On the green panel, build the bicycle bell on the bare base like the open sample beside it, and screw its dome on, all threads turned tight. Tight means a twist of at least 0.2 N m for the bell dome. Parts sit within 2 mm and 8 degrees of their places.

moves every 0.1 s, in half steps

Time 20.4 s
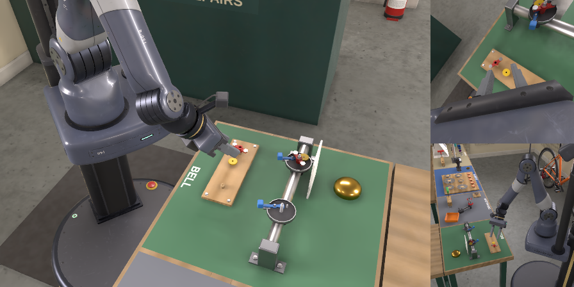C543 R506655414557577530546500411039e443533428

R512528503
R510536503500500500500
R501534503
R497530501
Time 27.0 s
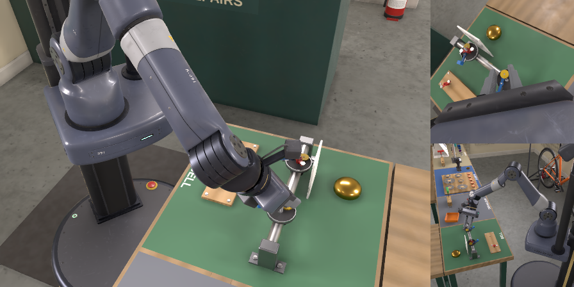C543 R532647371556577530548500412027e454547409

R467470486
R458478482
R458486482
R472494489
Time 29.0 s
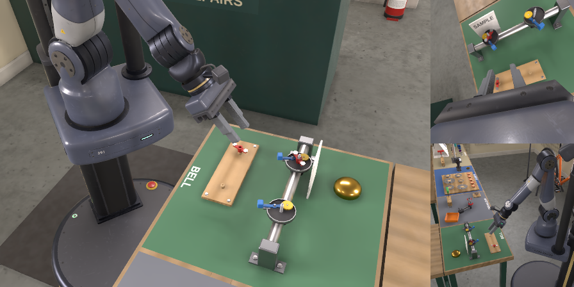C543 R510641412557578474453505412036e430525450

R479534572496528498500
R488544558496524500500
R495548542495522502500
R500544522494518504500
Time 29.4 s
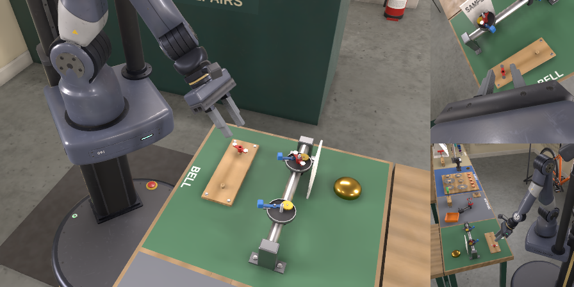C543 R509650423551577461438502422036e439526454

R504532506495514502500
R500518500
hold
hold
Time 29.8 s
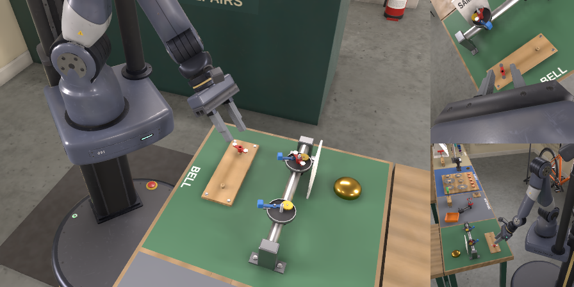C543 R510653423549577458434500425036e446529454

hold
R510512498500502500494
R519524493
R515532496
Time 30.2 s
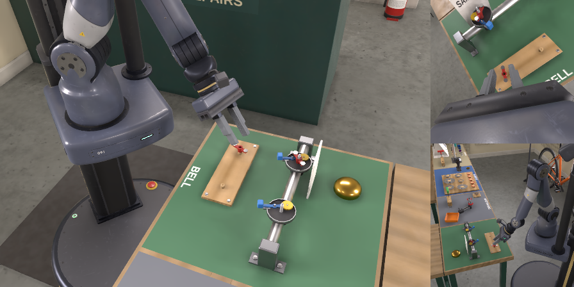C543 R513656422548577457433500425030e450530453

R504534500
R499530502
R497524501
hold
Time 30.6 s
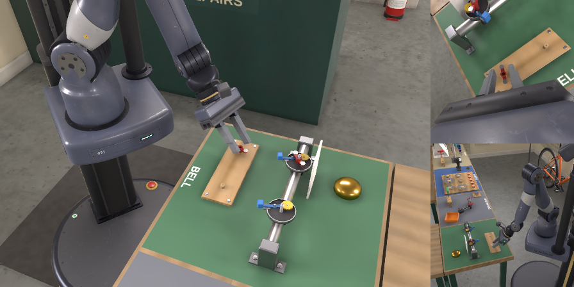C543 R513662422548577458433501425030e459534452

R496504503
R496502503
R496502503500500500470
hold
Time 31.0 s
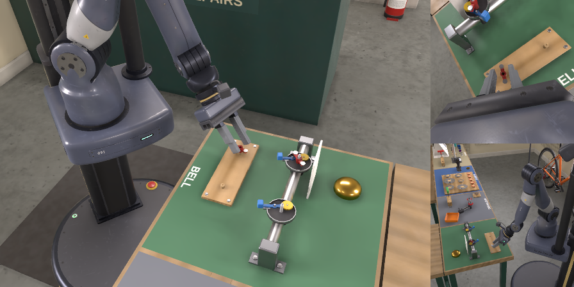C543 R513662422548577458433501425024e459534452

hold
R497502501
hold
hold
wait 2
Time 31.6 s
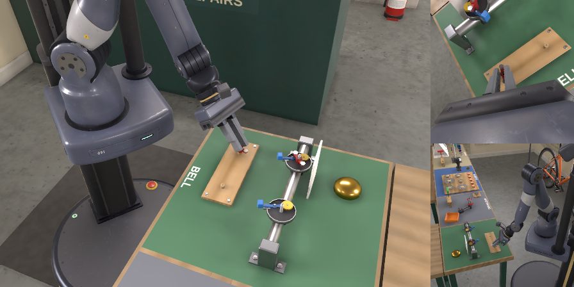C543 R513662422548577458433501425012e459534452

R497488501
R497474501
R498468499500504500500
R501466494500508500500
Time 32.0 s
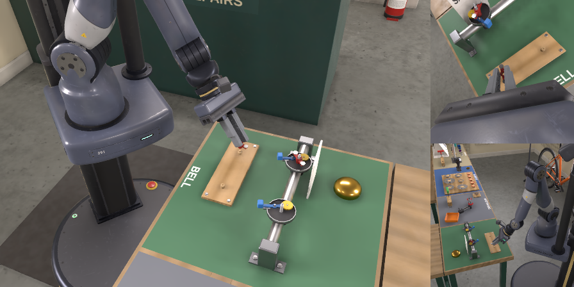C543 R513657421548577457432500426012e453531453

R502462487498510499500
R502458481498514499500
R506456469500516500500
R510456456500520500500
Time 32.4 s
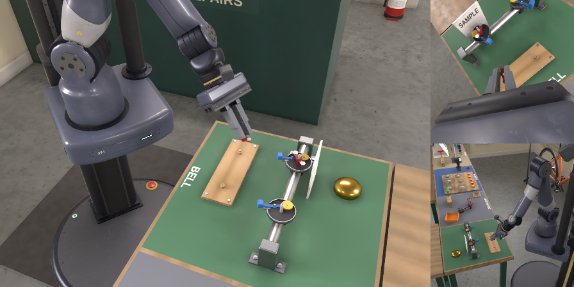C543 R514648416543577452426500433012e444528453

R516458434498524499500
R521464415498528499500
R523478402500530500500
R523492400500530500500
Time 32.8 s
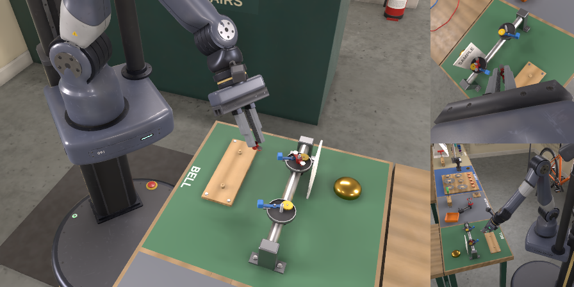C543 R519640398532577445414500450012e445528449

R521504410498528499500
R518510422498524499500
R512514442498518499500
R508514460498512499500
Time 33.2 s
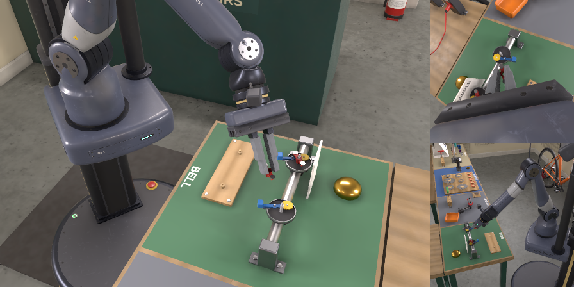C543 R524641381522577440406500466012e454533442

R502510481498506499500
R498504495
R496500503500500500500
hold
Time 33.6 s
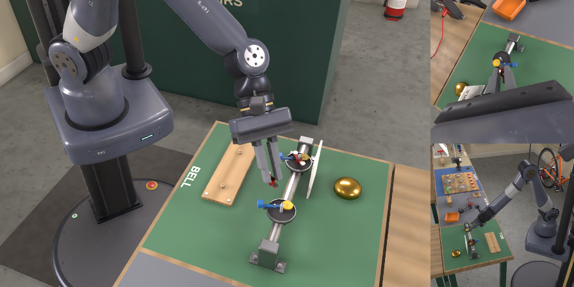C543 R525642378520576439405500469012e456534440

R496502503
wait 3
R496502503
hold
hold
R503498484500502500500
R509496467
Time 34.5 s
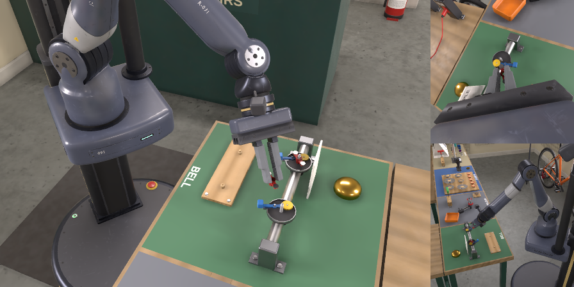C543 R525642377520577439405500469012e456535440

R513500460500502500500
R511500463
R507502472
R502504481
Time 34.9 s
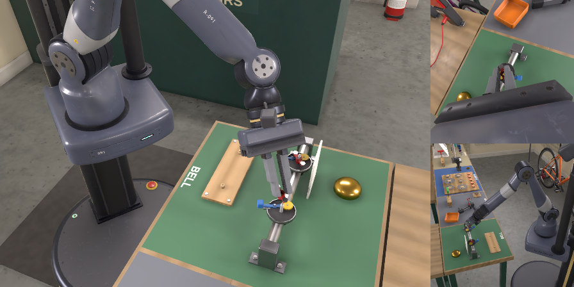C543 R528642368519577439405500470012e459537436

R500506491
R498508499
R497510501
R496510503
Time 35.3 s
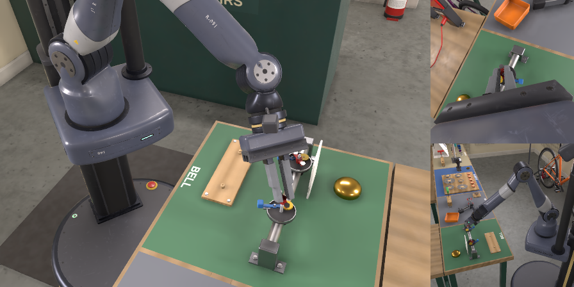C543 R529644367519577439405500470012e460538434

R496512503
R496512503
hold
hold
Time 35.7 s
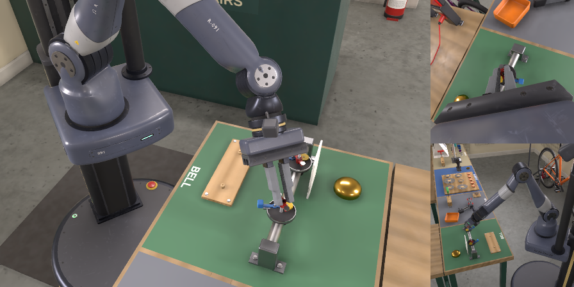C543 R529646367519577439405500470012e461539434

hold
R496508503
R496516503
R495518502
R495514502
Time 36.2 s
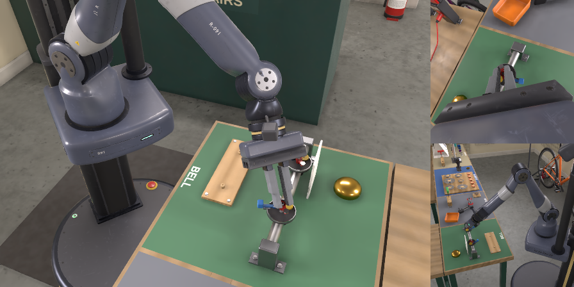C543 R529648367519577439405500470012e462540433

R496510503
R496508503500502500500
hold
hold
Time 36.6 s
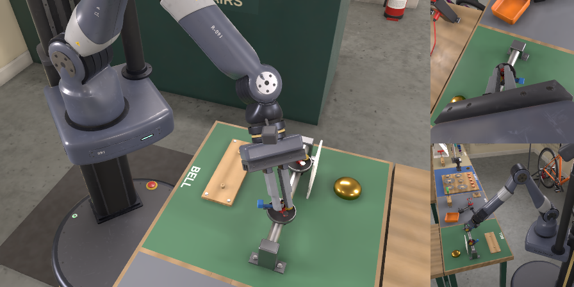C543 R529650367519577439404500471012e463541433

hold
R496500503500500500511
hold
hold
hold
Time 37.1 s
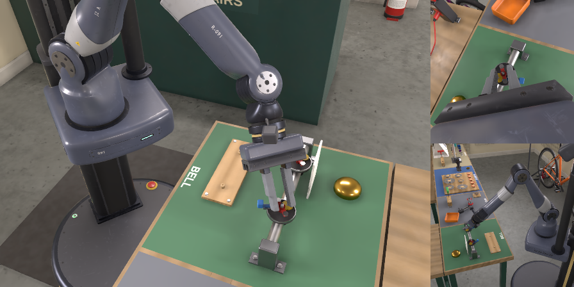C543 R529650367519577439404500471023e463540433

R496498500
R496490500
R495478506
R493470514
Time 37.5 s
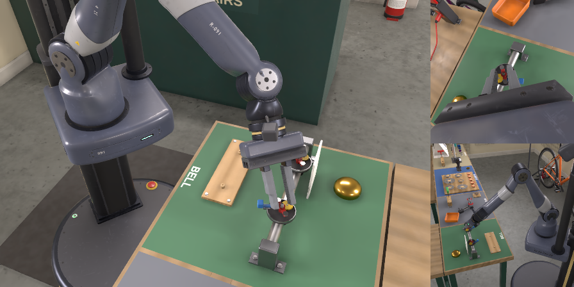C543 R529647367519577439404500471023e462539434

R489468523
R487474532
R485480540
R485488541
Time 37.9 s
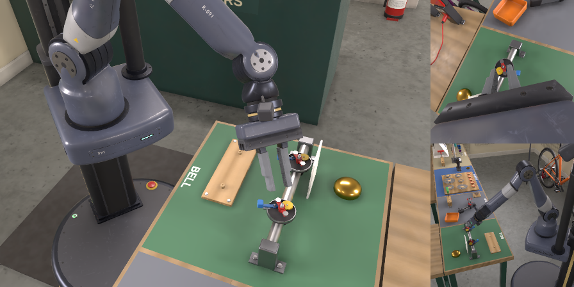C543 R527641374519577439404500471023e457535439

R487492532
R492498516
hold
hold
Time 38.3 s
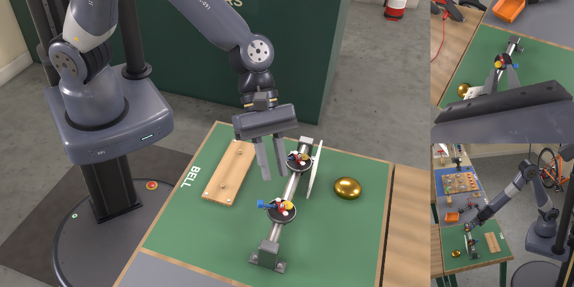C543 R526640378519577439404500471023e455534441

hold
R501494503503506499540
R507486503504512500540
R516480508508522502540
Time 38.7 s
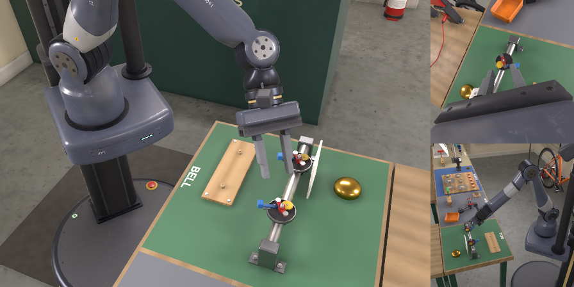C543 R527638378514578440403500477040e456534441

R525476512512530503540
R537476516514534502537
R542478518518536500500
R546484520519538498500
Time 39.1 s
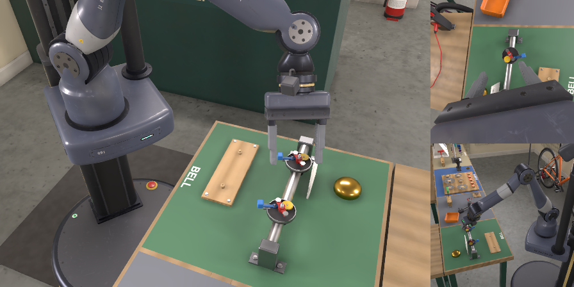C543 R536633381499585448400501503076e462538441

R548488521519540498500
R550496522519540498500
R550502520517540497500
R549508519516540494500
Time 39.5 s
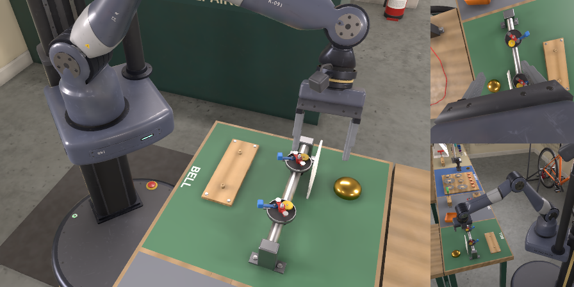C543 R548632386486592463406500534082e474547437

R550516522517542493500
R550524522518544491500
R548532521517546488500
R546542520516548485500
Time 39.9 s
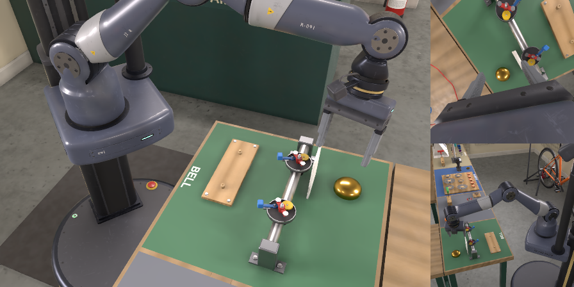C543 R560638390483597480423500564082e486561433

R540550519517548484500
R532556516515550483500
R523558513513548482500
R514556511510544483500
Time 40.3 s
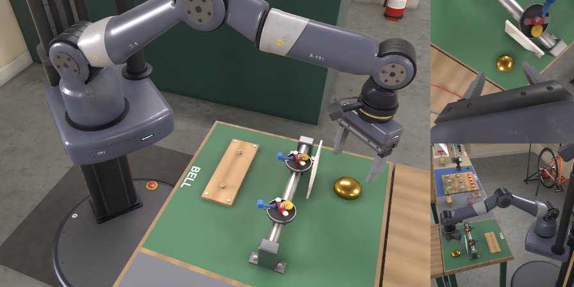C543 R567650393491600496451499587082e491571429

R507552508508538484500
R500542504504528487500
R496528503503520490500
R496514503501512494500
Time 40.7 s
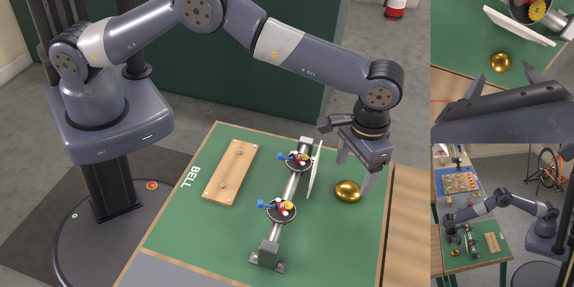C543 R568658393499600500469500595082e490571427

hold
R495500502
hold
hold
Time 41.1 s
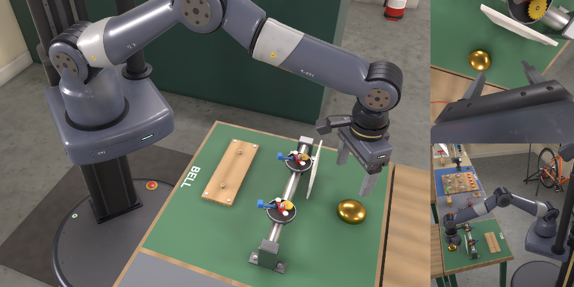C543 R569659393500600500470500595082e490571427

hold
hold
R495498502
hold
